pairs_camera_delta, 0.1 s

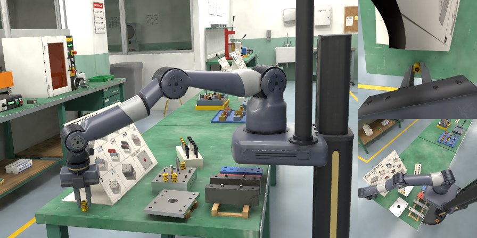R -296 261 1267, 4 92 38, 99 -8 9, 19. Base. Camera 531, -5 -98 -21

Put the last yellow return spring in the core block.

position x=+0 y=-6 z=-1 rotation rx=+0.0 ry=-1.5 rz=-0.4 grip=-19 | base forward=+0 left=+0 turn_left=+0.0
